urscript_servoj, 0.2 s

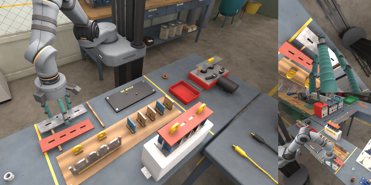R joints -26 -19 31 107 -16 45 34, 473 328 17, 7 0 -100, 6 -100 0, 79. Torso joints 720. Base. Camera 486 847 595, -46 -53 -71, -79 61 6
servoj([-0.4601, -0.3390, 0.5406, 1.8701, -0.2875, 0.7905, 0.5965])
rq_move(98)
set_torso([0.720])
set_base([0.000, 0.000, 0.0000])

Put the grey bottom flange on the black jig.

servoj([-0.4715, -0.3474, 0.4829, 1.8861, -0.2995, 0.8359, 0.6019])
rq_move(126)
